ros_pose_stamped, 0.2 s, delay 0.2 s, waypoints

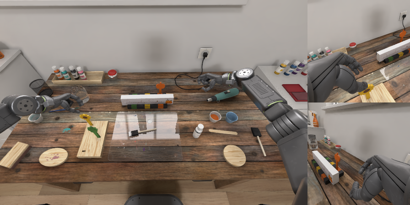R 641 -244 923, -10 59 -80, 88 43 21, 12, tips 15 22 91, 15 57 91, 5 37 62, -8 34 55, -18 33 50. L 493 340 937, 0 -48 -88, -100 -1 0, 26, tips 12 -20 105, 20 -59 105, 5 -59 106, -8 -34 55, -18 -33 50. Base. Head 0 52. Camera 129 1 1439, 62 0 -79, 0 -100 0
right_pose: {position: {x: 0.6414, y: -0.2436, z: 0.9229}, orientation: {x: -0.477, y: -0.820, z: -0.243, w: 0.202}}
right_gripper: {position: 0.0124}
right_thumb: {thumb_x: 0.0146, thumb_y: 0.0218, thumb_z: 0.0907}
right_index: {index_x: 0.0146, index_y: 0.0570, index_z: 0.0915}
right_middle: {middle_x: 0.0054, middle_y: 0.0367, middle_z: 0.0622}
right_ring: {ring_x: -0.0080, ring_y: 0.0340, ring_z: 0.0550}
right_little: {little_x: -0.0182, little_y: 0.0331, little_z: 0.0504}
left_pose: {position: {x: 0.4931, y: 0.3404, z: 0.9375}, orientation: {x: 0.687, y: -0.683, z: 0.177, w: 0.175}}
left_gripper: {position: 0.0263}
left_thumb: {thumb_x: 0.0125, thumb_y: -0.0200, thumb_z: 0.1047}
left_index: {index_x: 0.0199, index_y: -0.0587, index_z: 0.1051}
left_middle: {middle_x: 0.0051, middle_y: -0.0592, middle_z: 0.1055}
left_ring: {ring_x: -0.0082, ring_y: -0.0337, ring_z: 0.0552}
left_little: {little_x: -0.0183, little_y: -0.0325, little_z: 0.0497}
base: {forward: 0.0000, left: 0.0000, turn_left: 0.000}
head: {pan: 0.001, tilt: 0.901}

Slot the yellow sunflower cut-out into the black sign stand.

right_pose: {position: {x: 0.6417, y: -0.2439, z: 0.9226}, orientation: {x: -0.476, y: -0.822, z: -0.241, w: 0.198}}
right_gripper: {position: 0.0130}
right_thumb: {thumb_x: 0.0147, thumb_y: 0.0212, thumb_z: 0.0907}
right_index: {index_x: 0.0144, index_y: 0.0579, index_z: 0.0915}
right_middle: {middle_x: 0.0054, middle_y: 0.0365, middle_z: 0.0621}
right_ring: {ring_x: -0.0080, ring_y: 0.0340, ring_z: 0.0548}
right_little: {little_x: -0.0175, little_y: 0.0327, little_z: 0.0503}
left_pose: {position: {x: 0.4896, y: 0.3468, z: 0.9363}, orientation: {x: 0.687, y: -0.683, z: 0.175, w: 0.175}}
left_gripper: {position: 0.0266}
left_thumb: {thumb_x: 0.0122, thumb_y: -0.0196, thumb_z: 0.1047}
left_little: {little_x: -0.0178, little_y: -0.0325, little_z: 0.0496}
base: {forward: -0.0004, left: 0.0000, turn_left: 0.000}
